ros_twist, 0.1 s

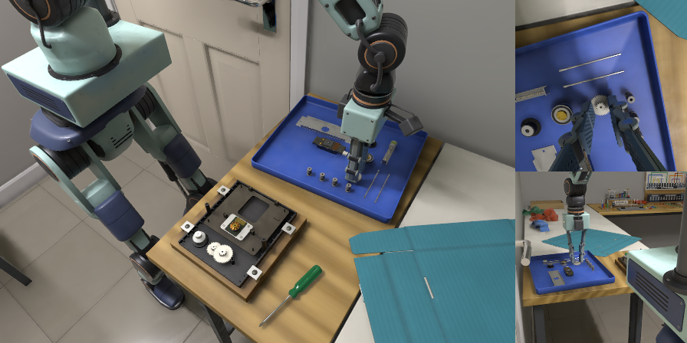R 586 159 32, 1 0 -100, 1 -100 0, 22. Base. Camera 701 -335 585, -39 52 -75, 84 54 -6

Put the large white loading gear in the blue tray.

twist: {linear: {x: -0.045, y: -0.111, z: 0.118}, angular: {x: 0.00, y: 0.00, z: 0.00}}
gripper: {position: 0.022}
cmd_vel: {linear: {x: 0.000, y: 0.000}, angular: {z: 0.00}}
